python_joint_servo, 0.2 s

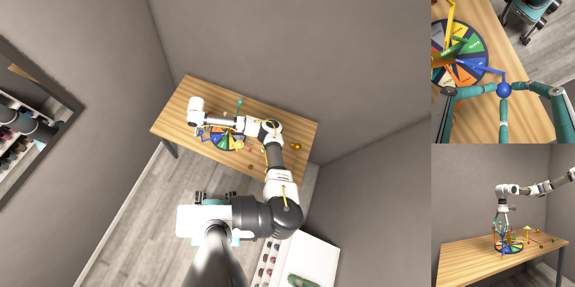R joints 68 11 -87 94 68 -90 -14, 521 97 970, 0 0 -100, -12 99 0, 29, tips 0 -19 199, 19 12 199, -17 11 199. Torso joints 528. Base. Camera 33 -3 2027, 36 0 -93, 1 -100 0
arm.servo_j([1.184, 0.186, -1.522, 1.638, 1.188, -1.575, -0.252])
arm.gripper.move(0.029)
arm.move_thumb(0.000, -0.019, 0.199)
arm.move_index(0.019, 0.012, 0.199)
arm.move_middle(-0.017, 0.011, 0.199)
torso.move(0.528)
base.move(0.000, 0.000, 0.000)

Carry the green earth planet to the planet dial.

arm.servo_j([1.184, 0.296, -1.501, 1.837, 1.200, -1.625, -0.176])
arm.gripper.move(0.042)
arm.move_thumb(0.000, -0.026, 0.199)
arm.move_index(0.024, 0.014, 0.199)
arm.move_middle(-0.024, 0.014, 0.199)
